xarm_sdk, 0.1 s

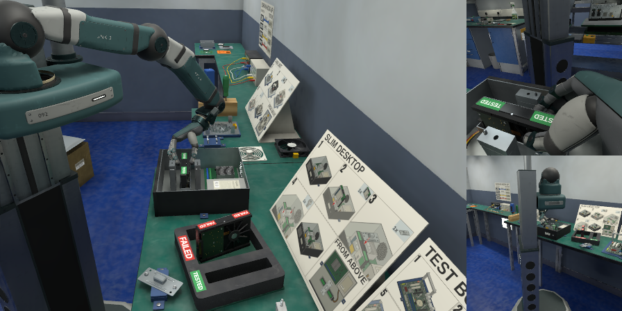R 138 401 89, 46 -52 -72, -75 -66 1, 29, tips 17 24 125, 24 67 126, 7 67 125. Base. Camera 832 -374 661, -48 74 -47, 83 55 2
arm.set_servo_cartesian([138.2, 401.5, 89.0, 179.6, -43.8, -48.1])
arm.set_gripper_position(253)
arm.move_thumb(17.3, 23.5, 124.6)
arm.move_index(24.5, 67.2, 126.3)
arm.move_middle(6.6, 67.1, 125.3)
base.move(0.0, 0.0, 0.0)

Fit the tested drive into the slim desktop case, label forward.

arm.set_servo_cartesian([137.1, 405.9, 123.2, 183.1, -43.6, -51.4])
arm.set_gripper_position(312)
arm.move_thumb(15.3, 21.9, 124.6)
arm.move_index(23.6, 72.4, 125.2)
arm.move_middle(6.5, 71.2, 125.3)
base.move(-0.2, 0.0, 0.0)
